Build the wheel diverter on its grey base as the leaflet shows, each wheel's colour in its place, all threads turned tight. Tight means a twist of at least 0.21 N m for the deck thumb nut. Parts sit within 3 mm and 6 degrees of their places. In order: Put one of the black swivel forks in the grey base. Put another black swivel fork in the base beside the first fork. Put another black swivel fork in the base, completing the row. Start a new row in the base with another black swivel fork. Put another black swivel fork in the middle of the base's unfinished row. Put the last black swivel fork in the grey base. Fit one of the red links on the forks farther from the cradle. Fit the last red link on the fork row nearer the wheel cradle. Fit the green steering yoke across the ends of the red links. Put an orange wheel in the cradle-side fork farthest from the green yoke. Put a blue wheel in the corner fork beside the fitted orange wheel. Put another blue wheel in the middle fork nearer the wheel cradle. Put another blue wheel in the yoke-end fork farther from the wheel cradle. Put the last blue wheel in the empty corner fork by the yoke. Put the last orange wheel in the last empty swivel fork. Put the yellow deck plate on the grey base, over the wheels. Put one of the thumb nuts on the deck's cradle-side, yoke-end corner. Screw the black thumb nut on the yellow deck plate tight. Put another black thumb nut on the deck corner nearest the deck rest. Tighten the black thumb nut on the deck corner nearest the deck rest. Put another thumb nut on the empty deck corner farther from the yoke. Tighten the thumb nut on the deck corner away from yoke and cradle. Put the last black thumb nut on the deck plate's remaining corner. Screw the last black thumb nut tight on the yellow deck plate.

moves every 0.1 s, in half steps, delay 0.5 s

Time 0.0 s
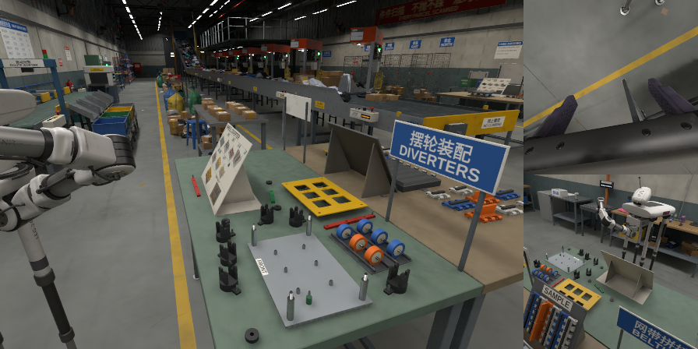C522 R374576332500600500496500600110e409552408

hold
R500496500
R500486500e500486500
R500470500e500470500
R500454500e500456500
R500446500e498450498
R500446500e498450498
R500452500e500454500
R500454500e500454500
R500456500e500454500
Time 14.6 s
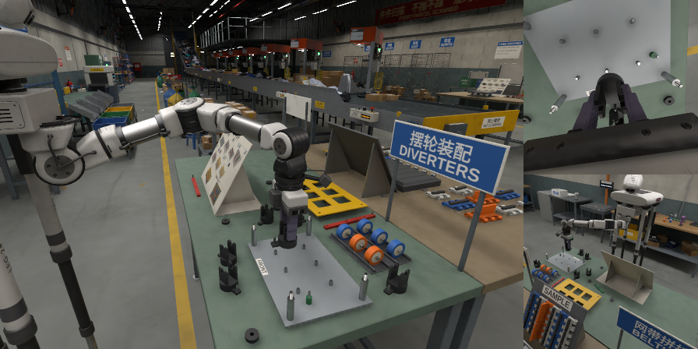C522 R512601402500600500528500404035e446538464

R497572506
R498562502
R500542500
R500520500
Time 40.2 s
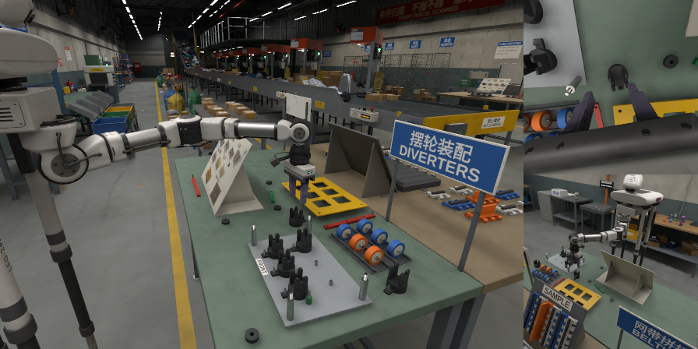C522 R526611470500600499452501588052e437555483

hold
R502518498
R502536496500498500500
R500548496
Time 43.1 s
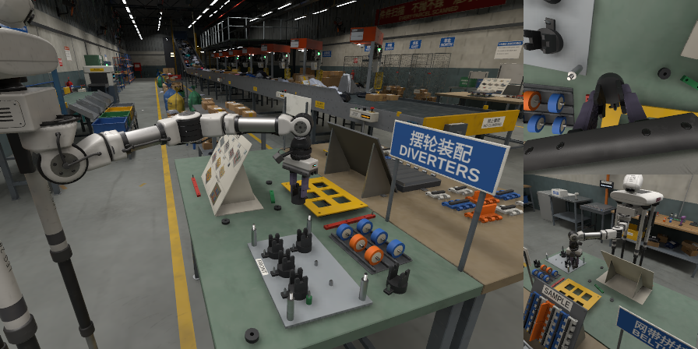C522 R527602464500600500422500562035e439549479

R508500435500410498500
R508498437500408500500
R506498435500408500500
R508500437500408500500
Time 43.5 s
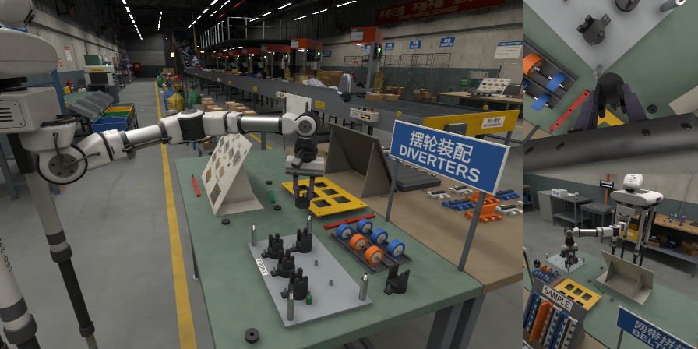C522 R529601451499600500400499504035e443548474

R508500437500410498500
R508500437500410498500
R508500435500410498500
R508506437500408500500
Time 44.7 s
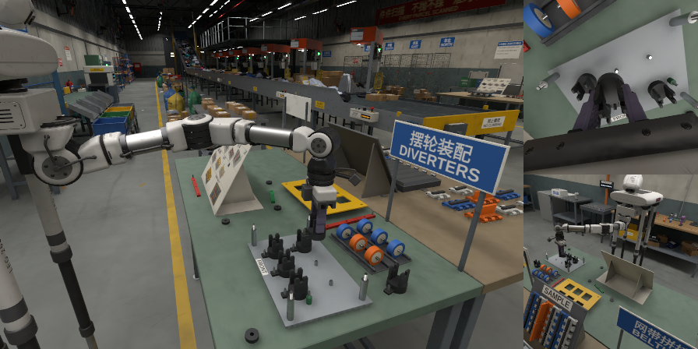C522 R533607413501600499524498403035e452550454

hold
hold
hold
R500508500498500500500
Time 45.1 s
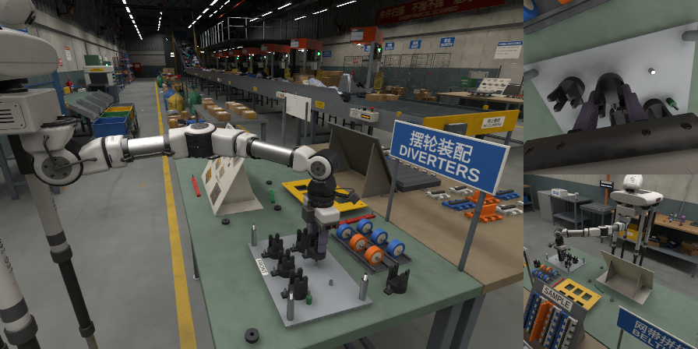C522 R533618412500600499530499405035e453555454

R500518500
R498526500
R498526500
R500522500
R500518500
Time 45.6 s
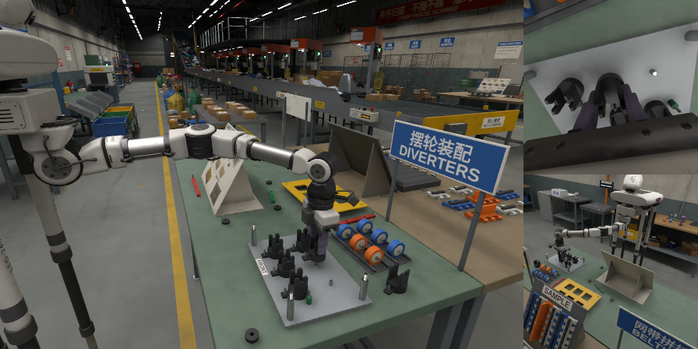C522 R533619412501600498530498405035e453555454

hold
R500504500
hold
hold
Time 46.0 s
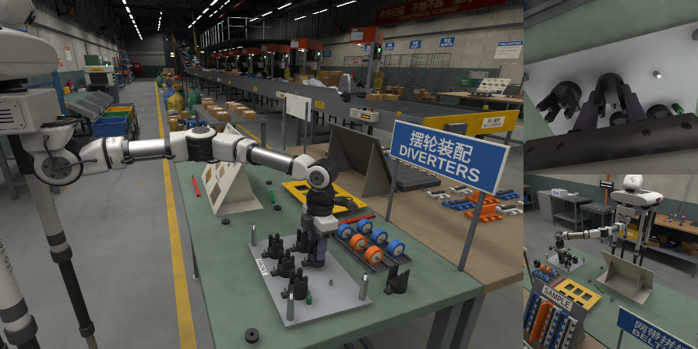C522 R533624412500600498530498405035e453558454

hold
R500502500500500500512
hold
hold
hold
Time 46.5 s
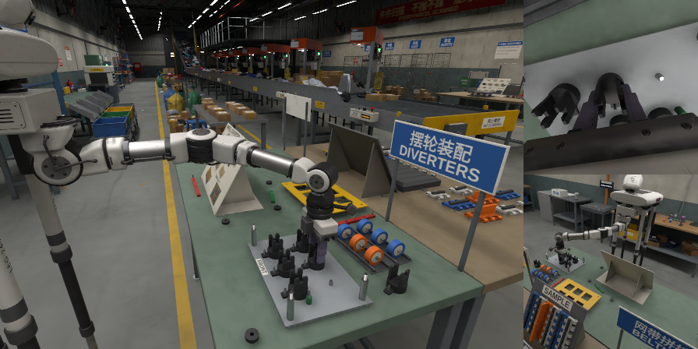C522 R533625412501600498530498405035e453559454

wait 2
R500484500
R500456500
R500432500
R500424500
R500434500
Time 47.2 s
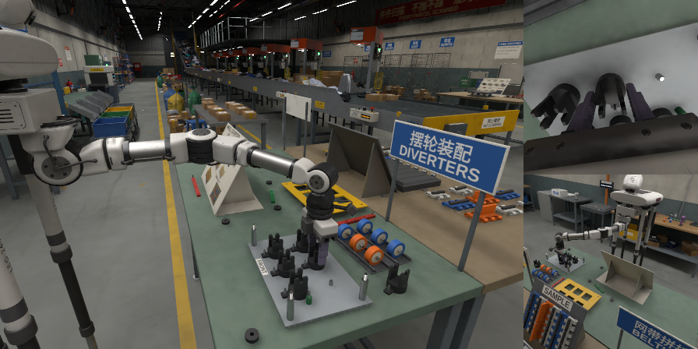C522 R533625412501600498530498405047e453559454

R502448500
R502468500
R500486500
hold
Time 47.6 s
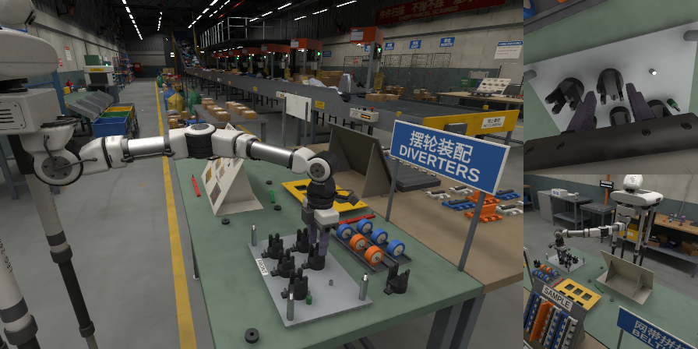C522 R533612412501600498530498405047e452553454

R500500500
hold
hold
B502497500
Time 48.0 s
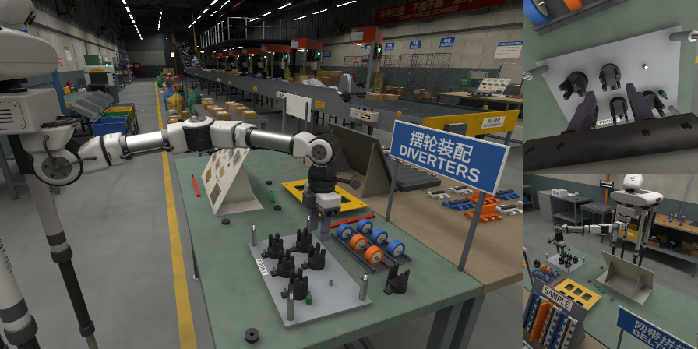C522 R533607412501600498530498405047e452550454

B507490500
B514482500
B519474500
B524468499
B527463499
B530460499
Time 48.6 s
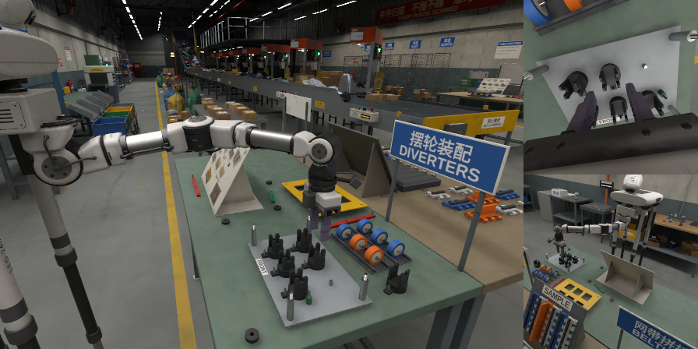C522 R534606411501600498530497405047e453549453

B531458500
B532457500
B531459500
B529461500
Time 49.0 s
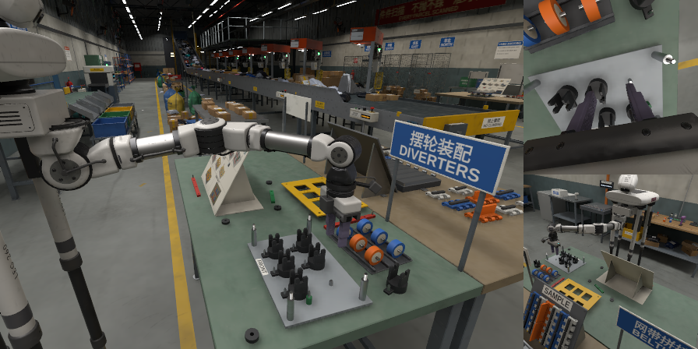C522 R547606402501600498530498405047e466550444

B525465500
B521471500
B517477499
B512485499
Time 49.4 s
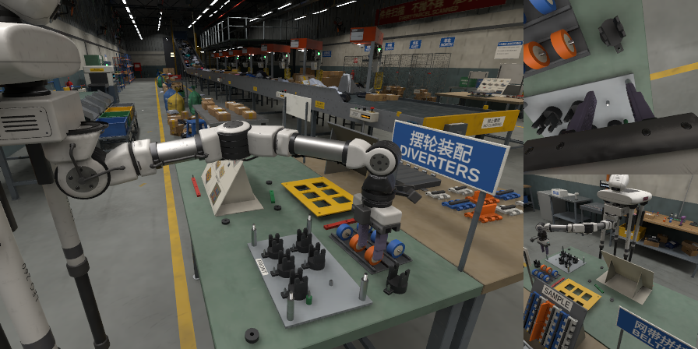C522 R564607389501600498530498405047e483550431

B506492500
hold
hold
hold
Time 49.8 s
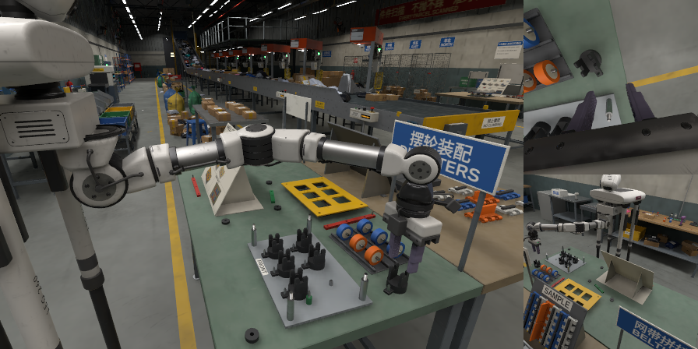C522 R577607380500600498530498405047e496550422

hold
hold
hold
R503500532502484500503
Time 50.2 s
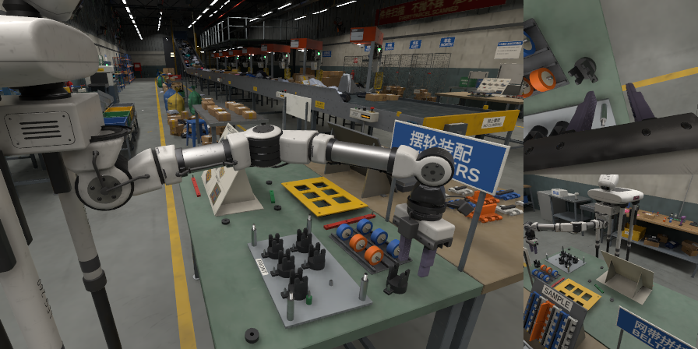C522 R578606379501600498530498405047e498550420

R508504562502468500505
R509520577502460502500
R508538566502466502500
R506544540502478502500
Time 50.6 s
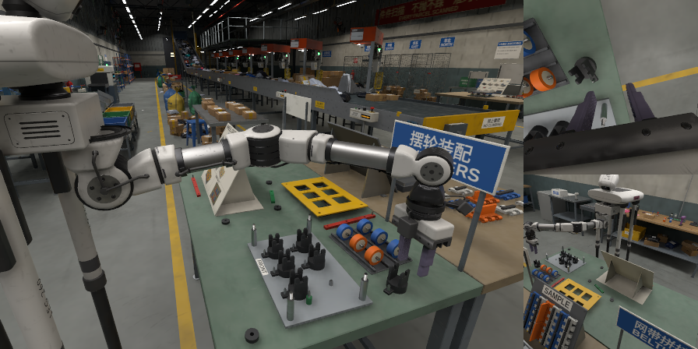C522 R578607379501600498530498405047e498550421

R502538516
R500520504
R500508502
hold
